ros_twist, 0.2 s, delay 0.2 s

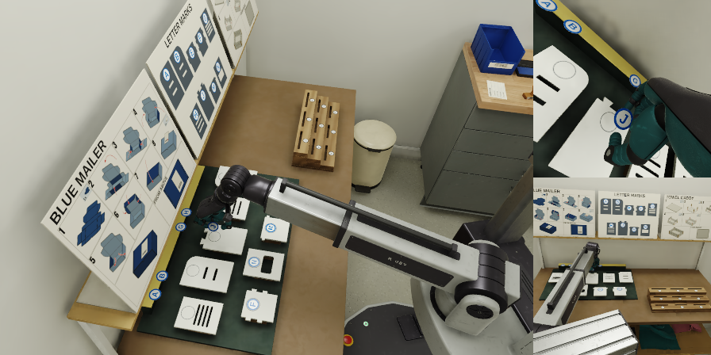R 667 -368 87, -20 7 -98, 91 -35 -21, 22, tips 17 20 108, 16 77 110, 6 36 86, -9 31 78, -19 32 70. Base. Camera 676 371 1139, -14 -65 -75, -98 18 3

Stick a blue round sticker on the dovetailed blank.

twist: {linear: {x: 0.000, y: 0.000, z: 0.000}, angular: {x: 0.00, y: 0.00, z: 0.00}}
gripper: {position: 0.061}
thumb: {thumb_x: 0.008, thumb_y: -0.029, thumb_z: -0.002}
index: {index_x: 0.005, index_y: -0.021, index_z: 0.007}
middle: {middle_x: 0.000, middle_y: 0.000, middle_z: 0.000}
ring: {ring_x: 0.000, ring_y: 0.000, ring_z: 0.000}
little: {little_x: 0.000, little_y: 0.000, little_z: 0.000}
cmd_vel: {linear: {x: 0.000, y: 0.000}, angular: {z: 0.00}}
